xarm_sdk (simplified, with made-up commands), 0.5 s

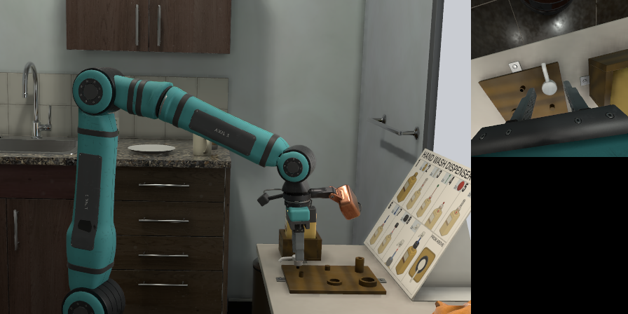R 491 -363 54, 6 0 -100, 40 92 2, 55. Camera -359 -1790 549, 42 89 -16, 91 -42 3
arm.set_servo_cartesian([491.2, -362.9, 54.0, 178.8, 3.3, 156.6])
arm.set_gripper_position(425)

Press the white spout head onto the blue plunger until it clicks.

arm.set_servo_cartesian([492.2, -362.7, 40.0, 178.9, 3.3, 156.5])
